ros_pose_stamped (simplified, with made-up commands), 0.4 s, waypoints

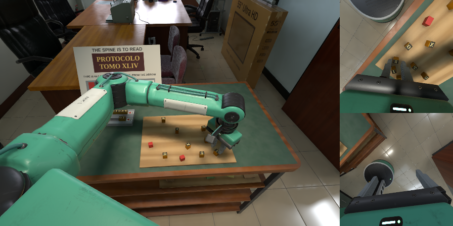R 404 -414 324, 0 0 -100, 0 -100 0, 110. L 525 18 60, 0 0 -100, 48 88 0, 26. Base. Head 25 45. Camera 128 33 601, 64 30 -71, 42 -91 0
right_pose: {position: {x: 0.4037, y: -0.4144, z: 0.3241}, orientation: {x: -1.000, y: 0.000, z: 0.001, w: 0.001}}
right_gripper: {position: 0.1100}
left_pose: {position: {x: 0.5248, y: 0.0183, z: 0.0605}, orientation: {x: -0.249, y: -0.969, z: 0.000, w: 0.002}}
left_gripper: {position: 0.0264}
base: {forward: 0.0000, left: 0.0000, turn_left: 0.000}
head: {pan: 0.437, tilt: 0.783}

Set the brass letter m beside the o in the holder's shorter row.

right_pose: {position: {x: 0.4036, y: -0.4142, z: 0.3242}, orientation: {x: -1.000, y: 0.000, z: 0.001, w: 0.000}}
left_pose: {position: {x: 0.5236, y: 0.0179, z: 0.0318}, orientation: {x: -0.245, y: -0.970, z: -0.001, w: 0.003}}
